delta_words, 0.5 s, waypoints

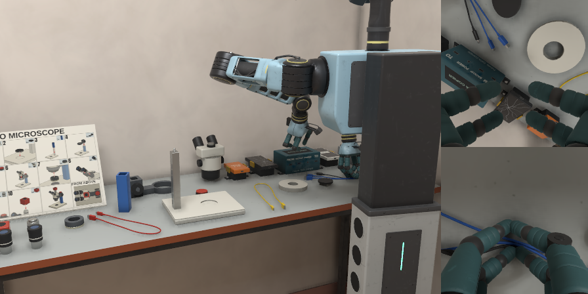R 520 587 1782, 8 98 -19, -93 1 -38, 0, tips 18 -8 133, 19 1 128, -19 7 130, -19 -5 130. L 288 456 1728, 3 91 42, -59 35 -72, 25, tips 19 21 108, 19 -21 109, -19 -20 109, -19 20 109. Base. Camera 607, 0 25 97, 100 1 0

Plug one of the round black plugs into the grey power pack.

R right 21 down 1 near 45 tipaway 0 open 1t500513494i500493498m500493497r500507496 L right 0 close 1t500500500i500500500m500500500r500500500 B500500500
